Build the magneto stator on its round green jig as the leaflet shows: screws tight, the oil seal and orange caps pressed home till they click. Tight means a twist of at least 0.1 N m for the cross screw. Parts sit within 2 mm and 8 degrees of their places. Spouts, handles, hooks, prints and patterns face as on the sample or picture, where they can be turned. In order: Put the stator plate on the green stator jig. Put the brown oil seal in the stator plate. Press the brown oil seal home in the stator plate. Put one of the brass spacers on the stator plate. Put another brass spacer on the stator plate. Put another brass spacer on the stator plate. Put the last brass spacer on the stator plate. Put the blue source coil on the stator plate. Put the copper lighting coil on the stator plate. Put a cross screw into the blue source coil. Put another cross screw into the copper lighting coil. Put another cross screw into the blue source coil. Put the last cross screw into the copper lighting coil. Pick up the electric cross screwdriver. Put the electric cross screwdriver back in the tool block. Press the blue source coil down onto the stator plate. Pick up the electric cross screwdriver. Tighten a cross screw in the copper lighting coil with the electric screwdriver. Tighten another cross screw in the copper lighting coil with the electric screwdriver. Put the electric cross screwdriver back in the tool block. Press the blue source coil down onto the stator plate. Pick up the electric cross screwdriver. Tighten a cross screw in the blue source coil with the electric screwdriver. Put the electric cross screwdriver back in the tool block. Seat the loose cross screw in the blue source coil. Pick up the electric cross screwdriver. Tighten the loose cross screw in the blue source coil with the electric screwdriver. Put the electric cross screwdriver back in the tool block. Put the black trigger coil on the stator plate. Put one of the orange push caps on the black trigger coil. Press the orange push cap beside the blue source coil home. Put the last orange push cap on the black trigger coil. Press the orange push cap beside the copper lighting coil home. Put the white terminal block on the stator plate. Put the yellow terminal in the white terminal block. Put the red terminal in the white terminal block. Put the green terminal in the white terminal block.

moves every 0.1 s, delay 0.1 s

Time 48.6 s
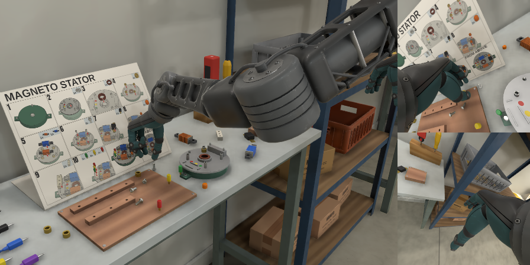C525 R634591517500600500474500597096t515488623i521606624m504606625r487607622e725529525 L461616472499600501585501447023t515472624i524434626m506434625r490460566e524547381

L487521492500496500500
L496517498
hold
L500502500
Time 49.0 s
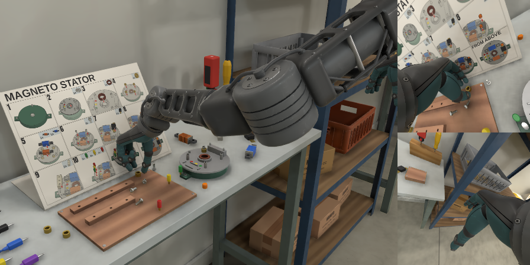C525 R634591517500600500474500597096t515488623i521606624m504606625r487607622e725529525 L457623470500600501587501450023t515472624i524434626m506434625r490460566e525549383

hold
L501500500500499500500
hold
L500500500500500500500
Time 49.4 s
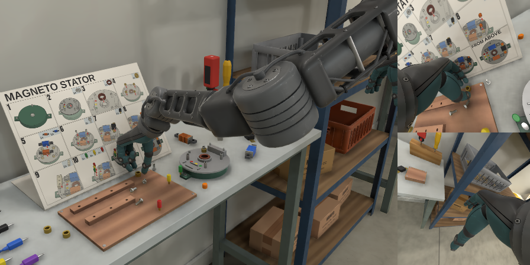C525 R634591517500600500474500597096t515488623i521606624m504606625r487607622e725529525 L457623470500600501587501451023t515472624i524434626m506434625r490460566e525549383

hold
hold
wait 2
L500506501e498499502
L500511501
